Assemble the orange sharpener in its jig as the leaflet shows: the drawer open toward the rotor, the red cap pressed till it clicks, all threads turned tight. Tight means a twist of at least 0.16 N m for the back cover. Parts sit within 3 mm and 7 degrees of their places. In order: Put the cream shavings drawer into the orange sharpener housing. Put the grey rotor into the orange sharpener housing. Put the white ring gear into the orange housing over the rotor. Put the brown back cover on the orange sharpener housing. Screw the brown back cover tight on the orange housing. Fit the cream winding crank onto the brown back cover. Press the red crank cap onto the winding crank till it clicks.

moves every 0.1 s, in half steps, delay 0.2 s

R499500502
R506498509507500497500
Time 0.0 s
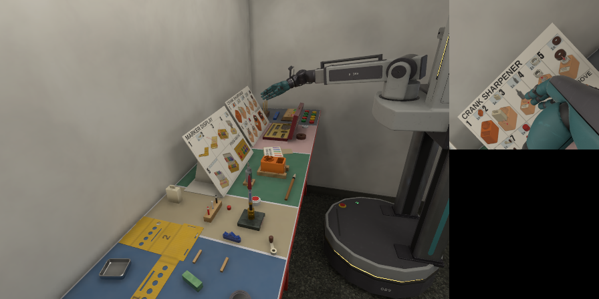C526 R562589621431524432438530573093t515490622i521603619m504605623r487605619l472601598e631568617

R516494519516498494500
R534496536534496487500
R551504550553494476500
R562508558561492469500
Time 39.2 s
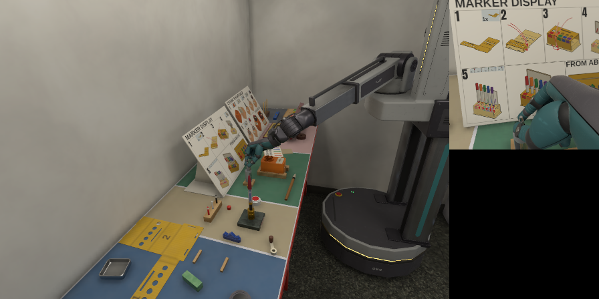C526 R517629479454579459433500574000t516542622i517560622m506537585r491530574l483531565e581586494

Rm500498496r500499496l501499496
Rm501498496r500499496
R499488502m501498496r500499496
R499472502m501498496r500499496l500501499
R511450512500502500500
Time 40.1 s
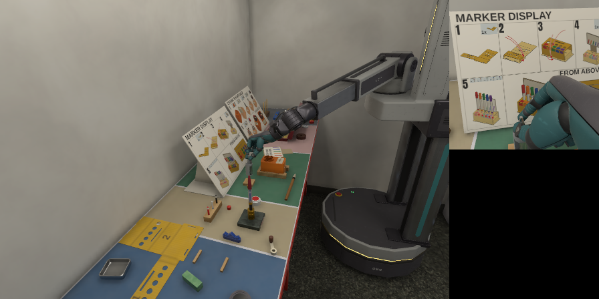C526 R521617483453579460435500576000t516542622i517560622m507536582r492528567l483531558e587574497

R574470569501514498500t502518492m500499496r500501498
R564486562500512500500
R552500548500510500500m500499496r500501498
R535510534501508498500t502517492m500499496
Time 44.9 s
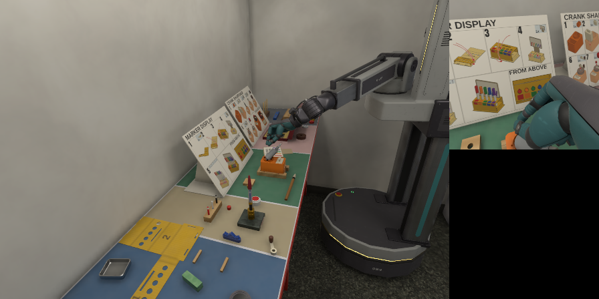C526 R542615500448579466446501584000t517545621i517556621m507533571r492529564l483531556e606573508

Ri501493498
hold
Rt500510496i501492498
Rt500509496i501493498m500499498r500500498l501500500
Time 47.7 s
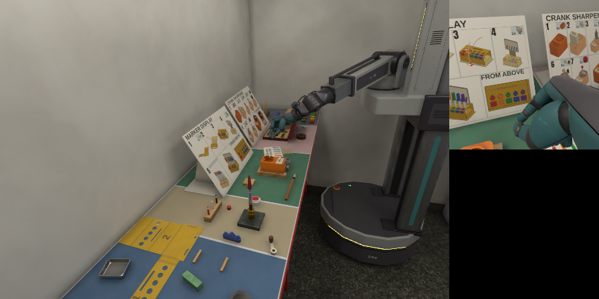C526 R551618522451579463440501580000t516541622i516559621m506535579r492530573l482531565e615576533

R553564529505440496500t500498500m500501503l500501502
R545556527504446498500
R534550521504458498500m500501502r500500501
R523542516503470500500l500500501
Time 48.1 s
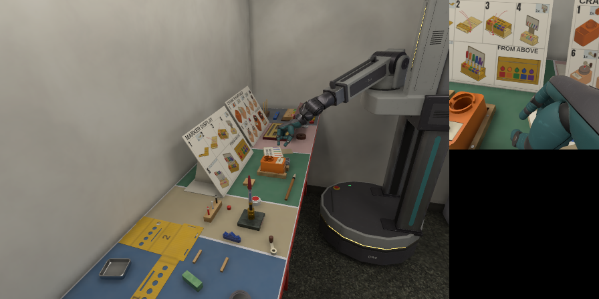C526 R565633527475583450411500545004t515531622i516564622m506536585r491532577l482533569e626587555

R515532510503482500500l500500501
R507522507501490498500m500500501l500500501
R502512504
Rl500500501
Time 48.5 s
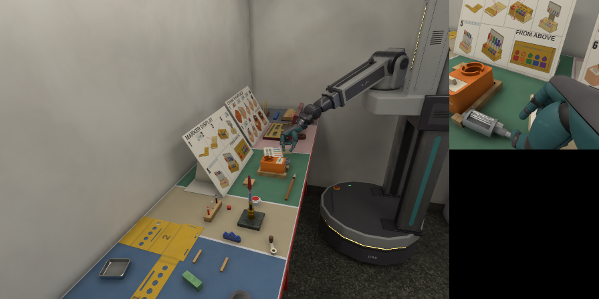C526 R570641530485584448404500527005t515531622i516564622m506537586r491532578l482532570e627592560

hold
hold
R497506500497500500500t500502500i500502500
R495516497496500502500i500501500
R494524491493500503500
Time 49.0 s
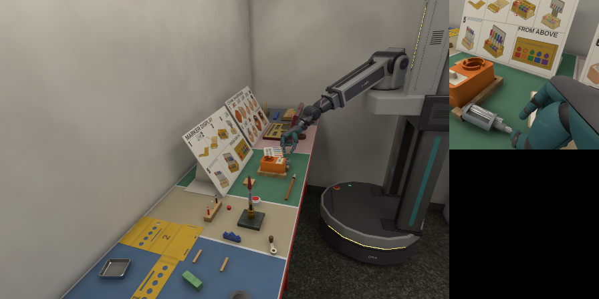C526 R570643530486583447403500526005t515531622i516565622m506537587r491532579l482532570e626593560

R494528488493498503500i500501500
R494526488494498501500
R495520489
R499512492t500503499i500502500m500500499r500499499l501500500
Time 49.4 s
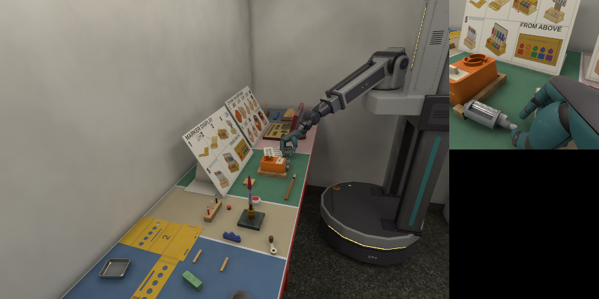C526 R569648527485581443403500525004t515533622i516566622m506537587r491532579l482532570e625599559

R498508496t501509497i501496499m500499497r500499496l501500498
Rt500499501i500503501m500499500r500500499l500500501
Rt499497501i499500500m500500501
Rr500500501
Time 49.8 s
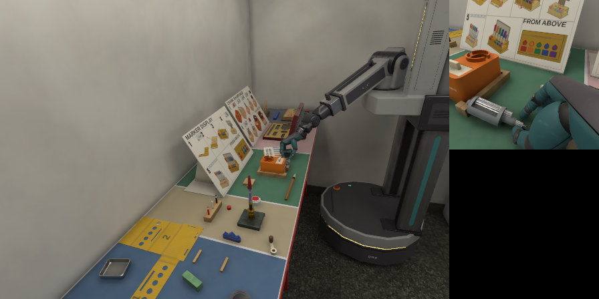C526 R569650525485581443403500525000t516538620i516565622m506536585r491531577l482532569e625601558

Rt499502499i500497499m500500499r500500499l501500500
Rt500509497i502491499m500498496r500499496l502499497
Rt500514495i502486497l502499496
R499500502m500498496r500499496l502499496
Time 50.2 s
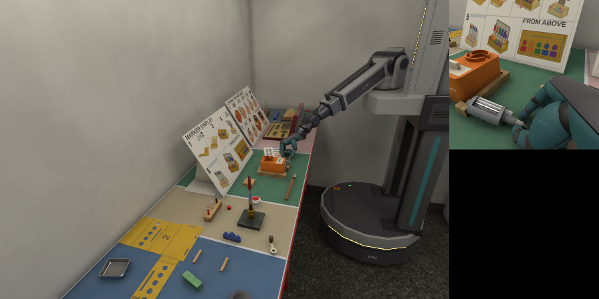C526 R569650525485581443403500525000t516539620i516563622m506536585r491531577l482532569e624601558

Ri501492498m500498496r500499496l502500496
Rt500503500i500499500m500498496r500499496l501500496
Rm501499496r500499496l501499496
Rt500504499i500497499m501499496r500499496l501499496
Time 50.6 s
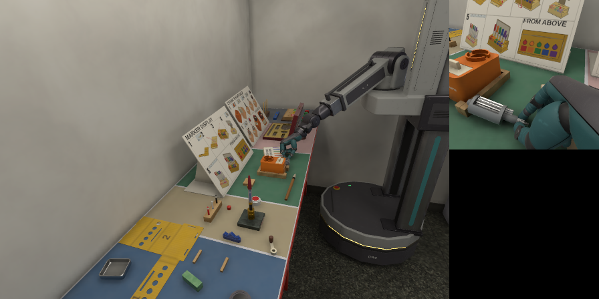C526 R569650525485581443403500525000t516542620i516561622m506534581r491530573l483531563e625601558

Rt500506499i501493499m500499496r500499496l501500497
Rm500499496r500499496
Rm500499496r500499496l500501498
Rt500508497i501491498m500499496r500500496
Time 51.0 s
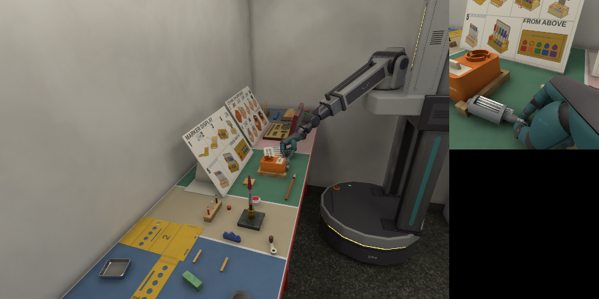C526 R569650525485581443403500525000t516542621i516561622m506533578r492529569l484530559e625601558

R499502502t500510496i501490498m500499496r500500496
Rt501513495i502488497m500499496
Rt501513494i502487497m501499496r500500497
R499500504t501516494i503485496
R500498507t501515494i502487496m500500497
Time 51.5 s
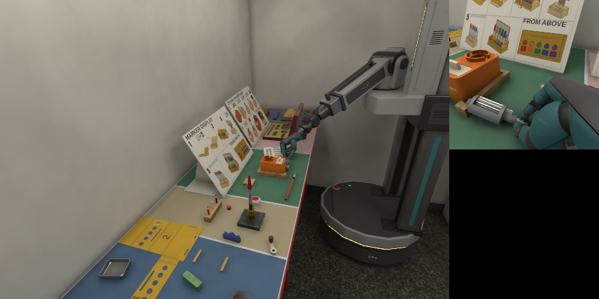C526 R569650525485581443403500525000t516542621i516560622m507532573r492528565l483531557e625601558

R500496510t500512495i501490497l501500500
R499496512t500508497i500495499
R501494513t500507498i500497499m500500501r500501499l501500502
R501494513m500500503r500501500l500500503
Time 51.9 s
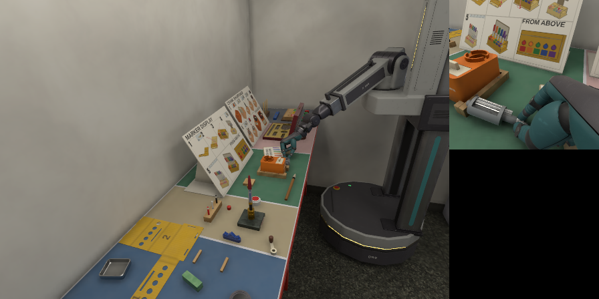C526 R569650527485581443403500525000t516542621i516560622m507532570r492528565l483531556e625600560

R501496513t500507498m500500504r500501501l500500504
R501500513r499501501l500500504
R500500510
R500500507m500501503r500500501
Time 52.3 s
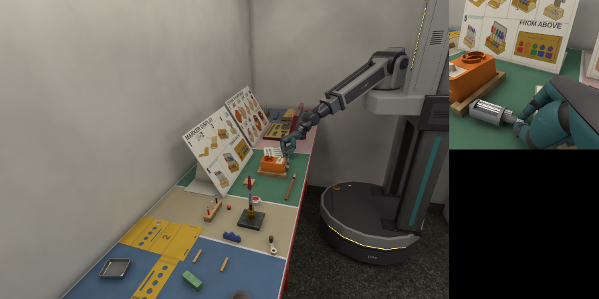C526 R569649529485581443403500525000t516542622i516561622m507533573r492529566l483531559e626599561

hold
Rl501500502
Ri501496499
Rm500500502
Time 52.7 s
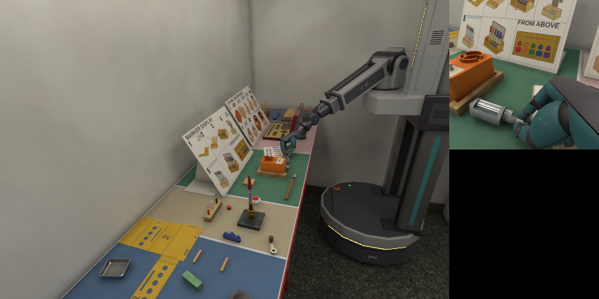C526 R570649530485581443403500525000t516542622i516561622m507533574r492530568l483531561e626599562

Rt500503499i500497500m500500501l500500501
Rt500499500i500499500m500499500l500500499
Ri500499500m500500499
Rt500499500i500499500m500500501
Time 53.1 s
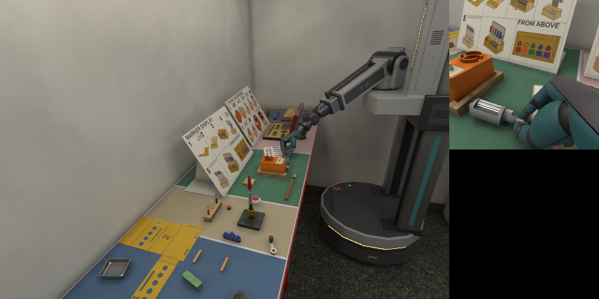C526 R570649530485581443403500525000t516542622i516563622m507533574r492530569l483530561e626599562

Rt500499500i500501500m500500501
Rt500499500l500500501
Rt500495500i499505501
Rt499492500m500501503r500500503l500501504
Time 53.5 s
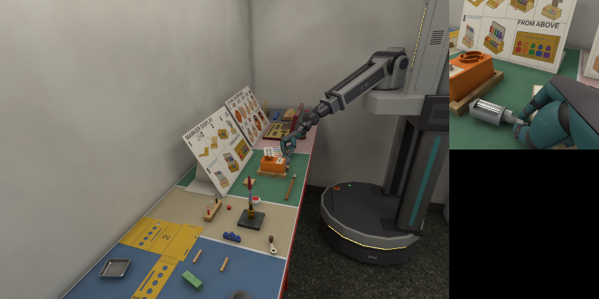C526 R570649530485581443403500525000t516540622i516563622m507533574r492529568l482530560e626599562

Ri499502500m500503505r499502505l500501505
Ri500499500m500502509r499502505l500501505
Rt500498500i500498500r499501503l500501504
R498500503497500500500i500498500m500501505r500501503
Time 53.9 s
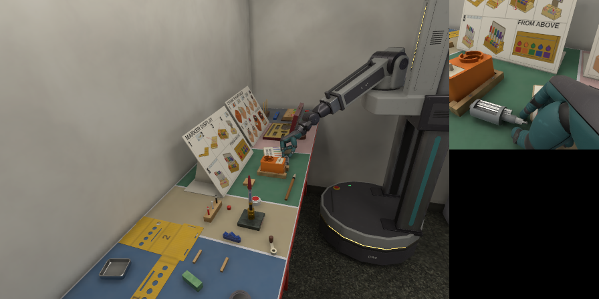C526 R570649530485581443403500525003t515533622i515566623m507535578r492531572l482531564e626599562

R498500503494500501500i500498500m500501504r500500502l500501502
R498500503492500501500r500500502l500501502
R498500503489500502500l500501502
R498500503489500502500r500500502
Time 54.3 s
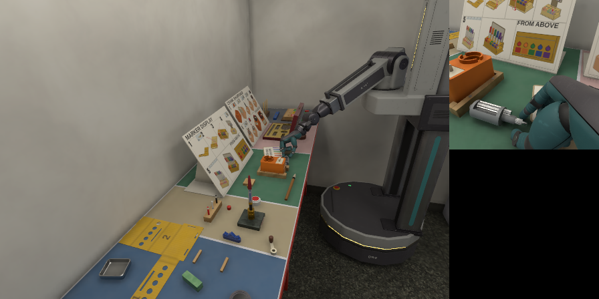C526 R569649530485579441403500525003t515532622i515564622m507536586r491532576l482532567e626600563

R497500505490500503500
R499500504494500501500
Rl501500502
R499500502
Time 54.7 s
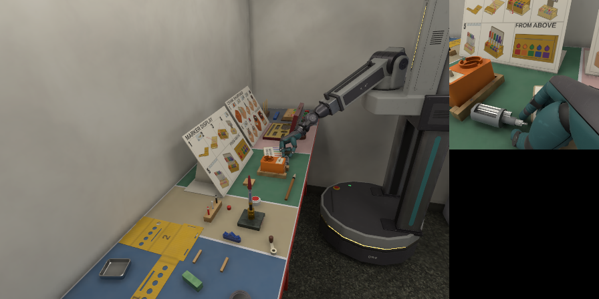C526 R569649530483575436403500525003t515532622i516564622m507536587r491531578l482533569e626602565

Rl500500501
Rt500504500i500497500
R497500500t500505500i501495499
R496500499t500505500
Rt500505500i500497500
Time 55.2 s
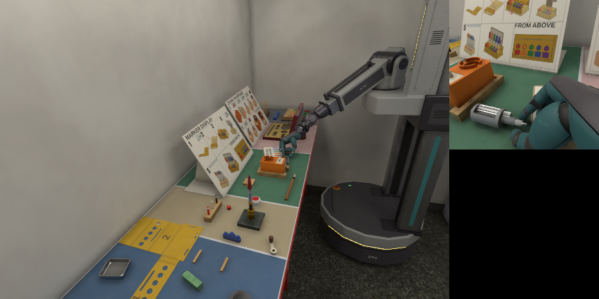C526 R569649530483574435403500525001t515534622i516562622m507536587r491532579l482533570e626602565

Rt500504500i499504501
Ri499503501
Rt501507497i501494499m500500499r500499498
Rt502515494i503484496m500498496r500499496l501499497
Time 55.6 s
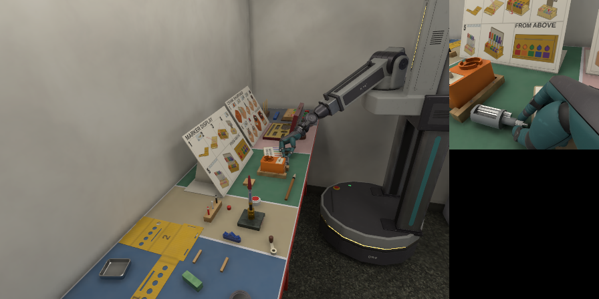C526 R569649529483574435403500525000t515538622i516561622m507536587r491532579l482533570e625602565

Rt503521490i504478493m500498496l502499496
R499500502i503482493m500498496r500499496
Rt502523489i501482493m500498496r500499496l502500496
Rt504524489m500498496r500499496l501499496
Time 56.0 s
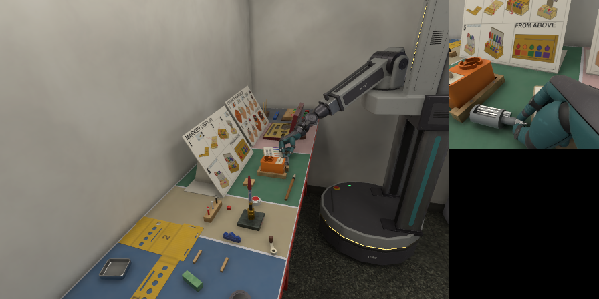C526 R569649530483574435403500525000t515539622i520556621m506536584r492531575l483532567e625602565

Rt506524489m500498496r500499496l501499496
Rm500498496r500499496l501499496
Rt506520491i501484494r500499496l501500496
Rt505514495i500490497m501498496r500499496
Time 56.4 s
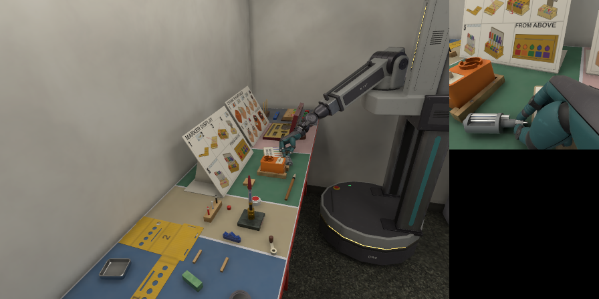C526 R569649529483574435403500525000t514540622i518557621m506535583r492529571l483531562e625602565

R499498502503500500500t504511496i499493498m501499496r500499496l500500498
R500492500510500500500m500499496r500500496l500500498
R501484496517500500500i501492498m500499496
R499480494524500500500m500499496r500500497
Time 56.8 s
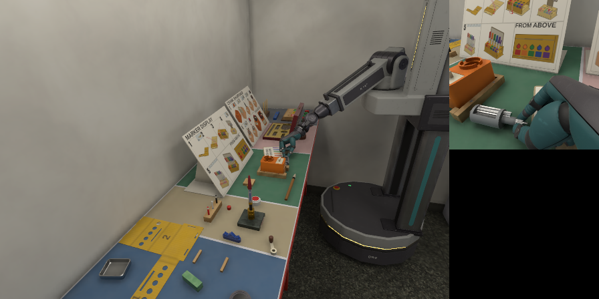C526 R569649529483576437403500525000t516540622i516558622m507534580r492528567l484531558e626601564

R499476494529500501500i501491498m500499496r500500497
R497476493532500500500t501512495m500499496
R499474492534500500500t501513495i501490497m500499496r500501498
R498472489539500500500t502514494i502489497m500499496
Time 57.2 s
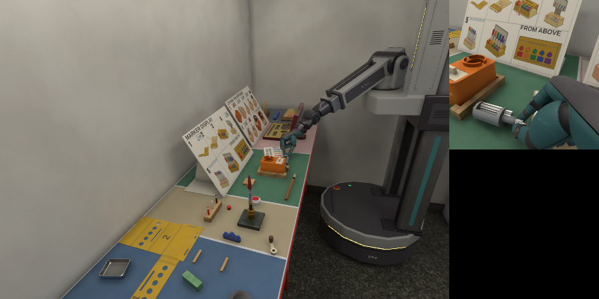C526 R569645528484586451403495524000t517540622i516558622m507533575r492528565l483531556e626594557

R499472487542500500500t502515494i502488496
R499474484544500499500t502517493i502485495m500500498
R498474482544500499500t503518492i503483494
R498476482544500499500t503520490i504480493
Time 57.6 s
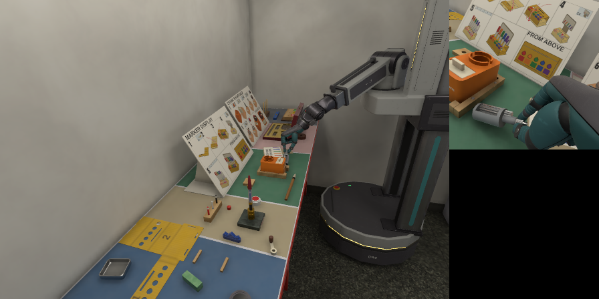C526 R569639527484596478403489522000t516541622i516559622m507532571r492529564l483531556e625586545

R498478479544500499500t503521490i504479493
R498480479544500499500i500479492
R499480477547500499500t506520490i496479491
R499484477547500499500t510520490i499480492
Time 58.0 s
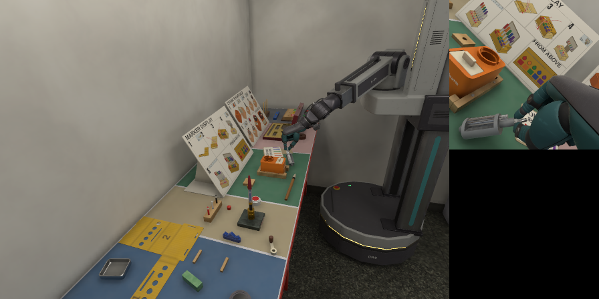C526 R568634524485598510403483518000t513543621i523557622m507533570r492529564l483531556e623583529

R499486477544500499500t511521490i502481493
R499490480542500500500
R498494482540500499500
R498496482537500499500t504520491i503484495
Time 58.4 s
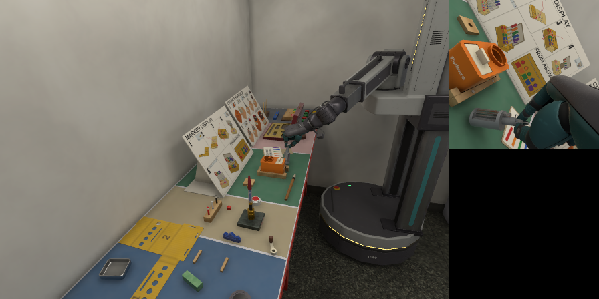C526 R568631520486590542403479512000t516541622i516557621m507533570r492529564l483531556e621584513

R499498484533500499500t501515494i501490497
R500500486530500499500t499511495i500494498
R499502487527500499500
R498502489523500499500
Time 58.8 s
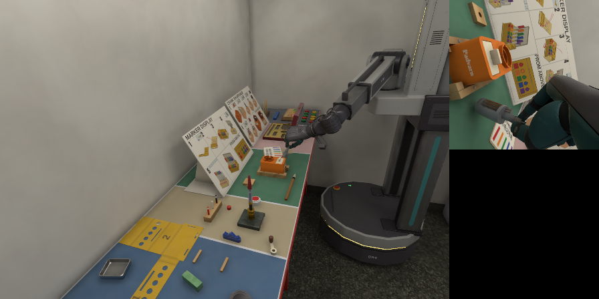C526 R568629517487576564403478506000t519540622i516557621m507533570r492529564l483531556e620589502

R497500493517500500500t501511496
hold
hold
hold
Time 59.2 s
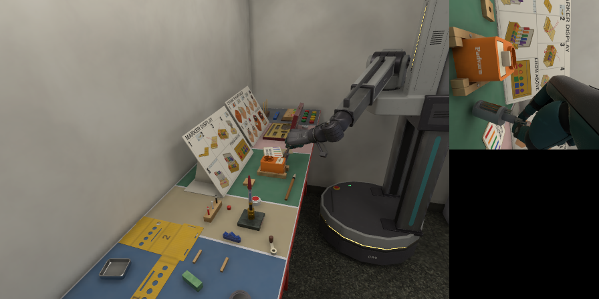C526 R568629515487565575403477503000t517540622i516558621m507533570r492529564l483531556e619593496

R499500502500500493500
R496500502500500486500
R496498502499500480500
R496498502500500476500
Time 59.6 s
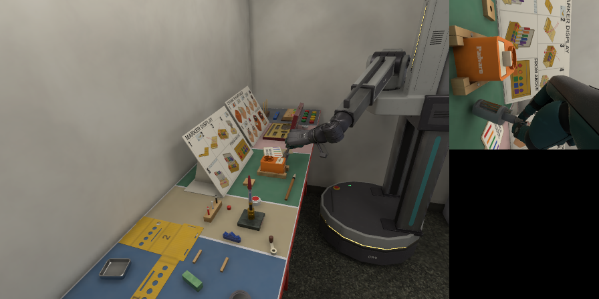C526 R568629515489566575402481503000t517540622i516558621m507533570r492529564l483531556e618591496

R496498502500500476500
R495498504500500476500
R496496502500500478500
R496498502500500483500
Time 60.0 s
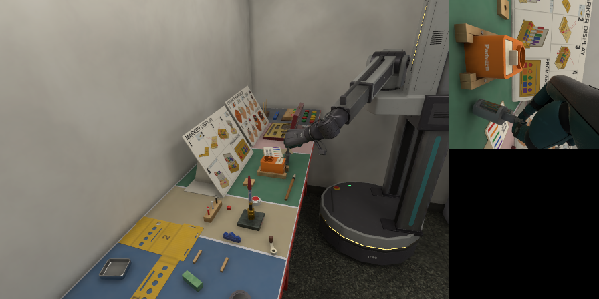C526 R568629515500566575400497503000t517540622i516558621m507533570r492529564l483531556e613587496

R497500500500500490500
hold
Rt500511496i501492498
R499498504
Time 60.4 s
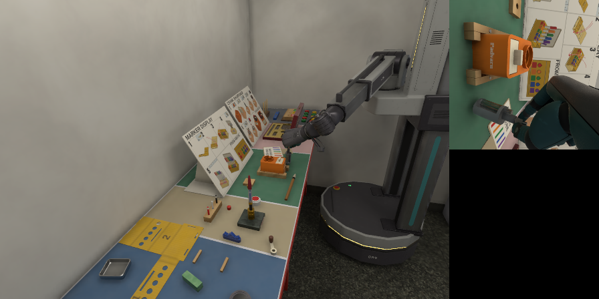C526 R568629514507566575400508502000t517540622i516558621m507533570r492529564l483531556e610585496

hold
hold
R499500502500500497500
R499502502
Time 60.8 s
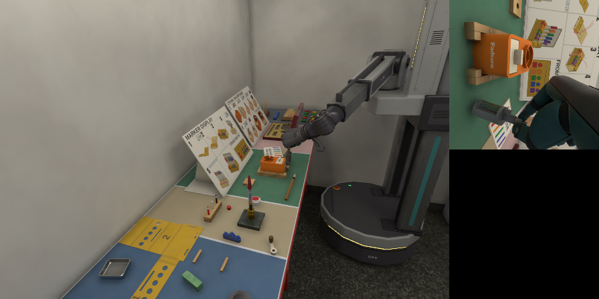C526 R568629515507566575400508503000t516540622i516558621m507533570r492529564l483531556e610585496

R498502503500500497500
R498502503501500496500
hold
hold
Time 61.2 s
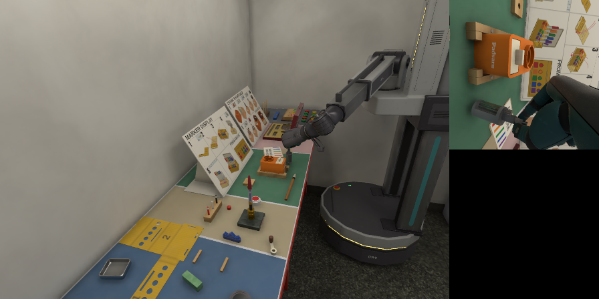C526 R568629515508566575400509503000t516541622i516558621m507533570r492529564l483531556e609585496

R500500500502500501500t501513494i502490497
R501500498502500504500t501515493i502488496
R502500497504500505500t501517492i502485495
R501500498505500503500t500509496i501491497
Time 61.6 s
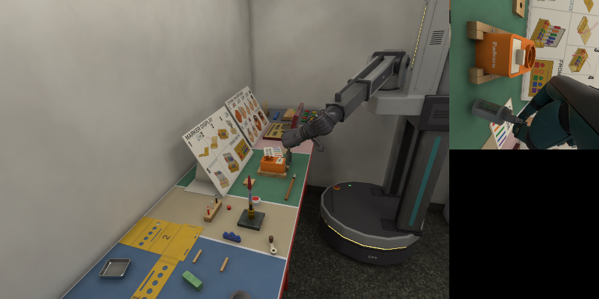C526 R568629514508565576401510503000t516541622i516559622m507533570r492529564l483531556e609585495

R500500500
R502500501502500501500
R500500503
hold
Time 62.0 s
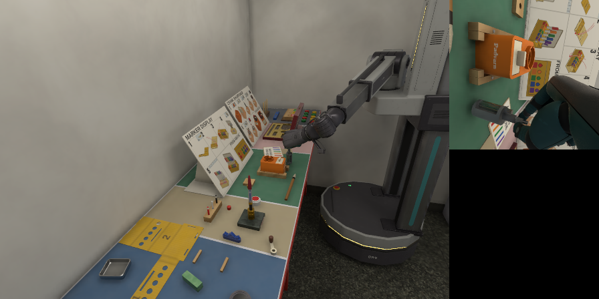C526 R568629514507563577400507503000t516542621i516559621m507533570r492529564l483531556e610587494

Rt501507498i501493499
Rt500502499i500498499r500500499
Rt500499500i500501500r500500499
Rr499500500
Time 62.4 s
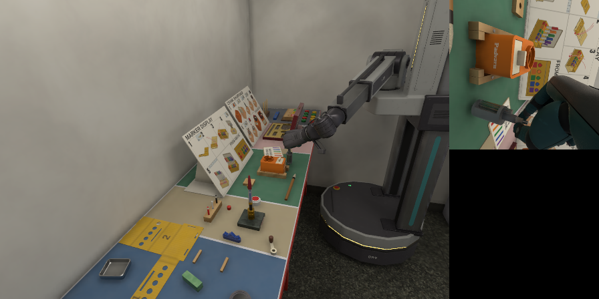C526 R569629514507563577400507503000t516541622i516559622m507533570r492529564l483531556e610587494

Ri500501500r499500500
Rt500499500i500501500r500500499
Rt500497500i500503500r500500499
Rt501496500i500505500
Rt500495500i499506500m500500503r500500503l500500502
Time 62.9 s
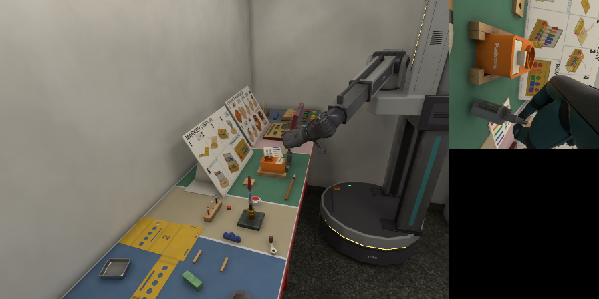C526 R569629514507563577400507503000t515539622i516561622m507533570r492529564l483531556e610587494

Rt500492500i499507500m500502506r499501506l500500505
Rt499492500i499506500m500502508l499501510
Rt500494500m500500509l500500506
Rm500502509r500501503
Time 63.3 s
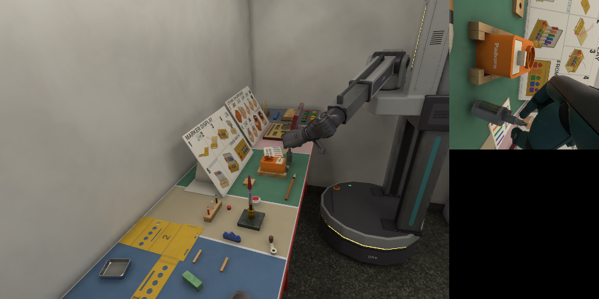C526 R569629514507563577400507503006t515531622i515569622m507534576r492529570l483531561e610587494

Rt500498500r500501503l500500505
Ri500499500m500501503r500501503
Ri500498500m499501503r500501503
Rr500501503l501501502
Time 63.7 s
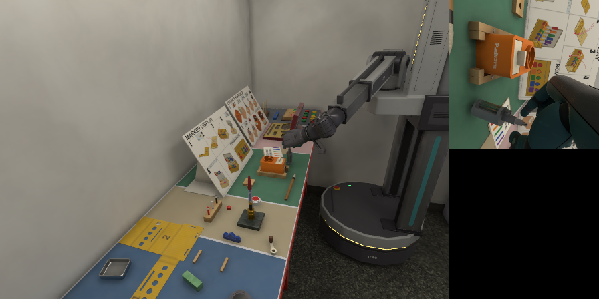C526 R569629514507563577400507503011t515527622i515570623m507535585r492531575l482530567e610587494

R499498502t500501500i500502500l500502503
R499488502t500502500i500499500
R499476504496502499500
R501468508477514501500i500499500
R501464513456526503500i500499500
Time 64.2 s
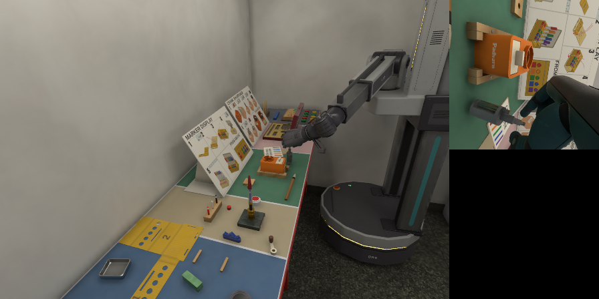C526 R569627514507564577400507503009t515529622i515568623m506536587r492532578l482532570e610584494

R503466517442534506500i500499500
R506468519437538510500
R508472520435540516500i500499500
R511474522436542521500t500505499i500498500m500500499r500499499l501500500
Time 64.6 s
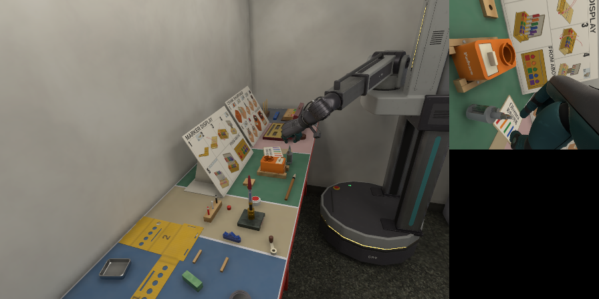C526 R570621515517588545403507523008t515529622i515567623m506536587r492532578l482532570e608570506

R516482526440540526500t499500500i500502500m501500500r500499500
R521488527441542532500t500499500i500499500
R523498526445542537500t500505499i500495499m500500499r500500499
R522508525448542539500t500499500i499502500m499500500r499500500
